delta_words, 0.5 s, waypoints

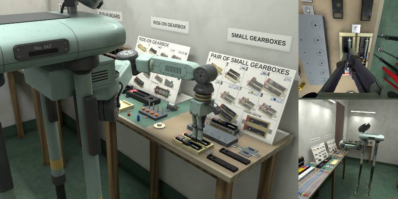R 191 588 1089, -6 100 -5, -75 -7 -66, 2. Base. Camera 628, 0 37 93, 100 1 0

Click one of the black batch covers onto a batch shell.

R up 8 open 8 B500500500
